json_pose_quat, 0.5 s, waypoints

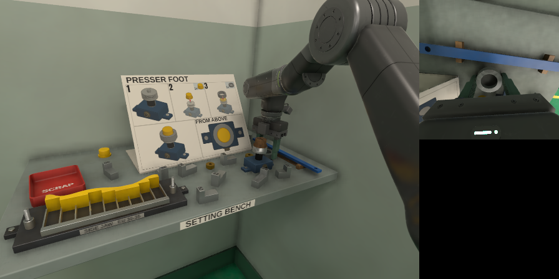R 677 -282 17, 0 0 -100, -99 -14 0, 55. Camera 166 295 331, 78 -52 -34, -54 -84 3
{"arm": {"position": [0.677, -0.282, 0.017], "rotation": [0.001, 0.756, -0.654, -0.003], "gripper": 0.055}}

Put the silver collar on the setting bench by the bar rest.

{"arm": {"position": [0.677, -0.282, 0.018], "rotation": [0.002, 0.758, -0.652, 0.001], "gripper": 0.068}}
